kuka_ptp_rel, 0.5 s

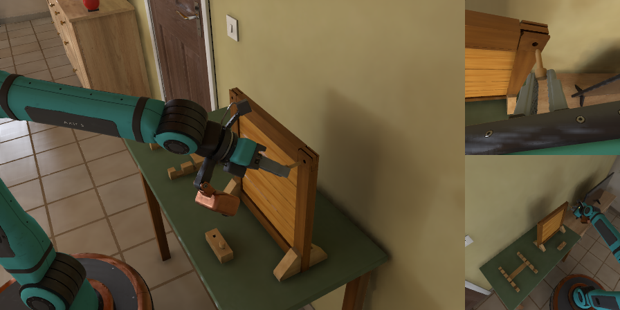R joints 12 -15 114 24 27 114, 679 -90 1056, 83 1 -56, 35 -79 51, 14. Base. Camera 572 -732 1585, 1 80 -60, 100 -6 -5

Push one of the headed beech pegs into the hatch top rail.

PTP_REL {A1 -0.83, A2 0.97, A3 -0.77, A4 -1.12, A5 0.00, A6 0.94}
GRIP(0.0)
